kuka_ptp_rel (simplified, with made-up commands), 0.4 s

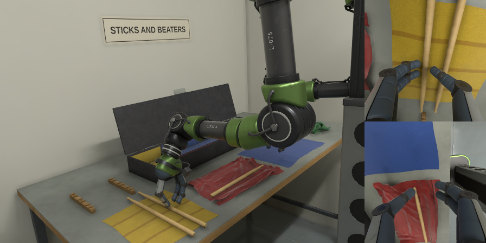R joints -13 -38 125 -12 -48 -161, 286 -193 892, 0 0 -100, -100 3 0, 39, tips 0 -29 145, 12 28 147, -12 28 147. L joints 2 -14 101 -40 -86 -89, 364 301 841, 0 0 -100, 0 100 0, 19, tips 0 18 145, 12 -18 146, -12 -18 146. Torso joints 750. Base. Camera -289 822 1295, 72 -65 -24, -68 -73 -8

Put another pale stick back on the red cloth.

R: GRIP(39.8)
L: PTP_REL {A1 0.19, A2 0.13, A3 -0.78, A4 0.24, A5 0.56, A6 0.33}
L: GRIP(19.2)
